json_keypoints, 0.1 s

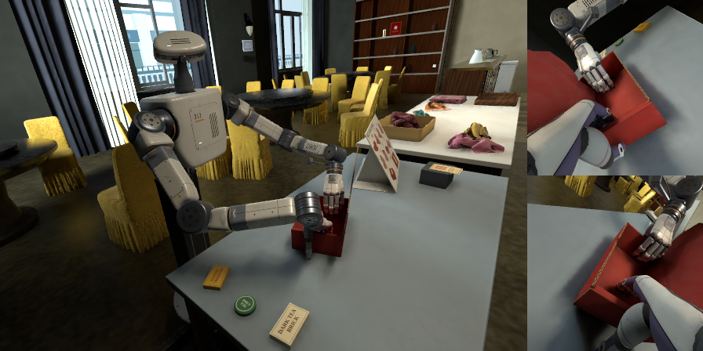R 588 -98 19, 3 -4 -100, -7 100 -4, 96, tips 15 -12 123, 21 106 124, 4 107 125, -13 107 122, -28 103 103. L 574 127 31, 3 -5 -100, -21 98 -5, 20, tips 15 -32 123, 21 -66 125, 4 -68 125, -12 -69 121, -28 -66 109. Base. Camera 830 -783 597, -47 79 -40, 87 48 -8
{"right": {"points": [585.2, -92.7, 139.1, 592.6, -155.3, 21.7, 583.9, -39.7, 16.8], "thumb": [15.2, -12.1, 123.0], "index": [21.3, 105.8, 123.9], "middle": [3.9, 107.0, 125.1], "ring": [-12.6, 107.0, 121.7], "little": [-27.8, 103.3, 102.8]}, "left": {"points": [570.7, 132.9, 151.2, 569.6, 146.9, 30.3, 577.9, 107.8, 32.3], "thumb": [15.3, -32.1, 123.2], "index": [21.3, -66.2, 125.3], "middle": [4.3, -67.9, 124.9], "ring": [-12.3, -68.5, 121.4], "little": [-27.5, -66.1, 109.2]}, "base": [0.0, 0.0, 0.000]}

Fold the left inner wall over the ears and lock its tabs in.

{"right": {"points": [585.8, -88.5, 120.6, 590.9, -158.8, 7.5, 582.0, -43.8, -4.9], "thumb": [15.2, -12.2, 123.2], "middle": [4.0, 102.6, 127.9], "ring": [-12.6, 107.1, 121.7], "little": [-27.9, 104.3, 102.8]}, "left": {"points": [573.1, 134.7, 145.2, 572.8, 141.0, 24.8, 577.6, 119.0, 25.8], "thumb": [18.3, -60.1, 111.2], "index": [20.2, -49.6, 119.4], "middle": [3.9, -58.2, 121.2], "ring": [-12.2, -65.1, 120.5], "little": [-27.5, -63.1, 109.2]}, "base": [0.0, 0.1, 0.000]}
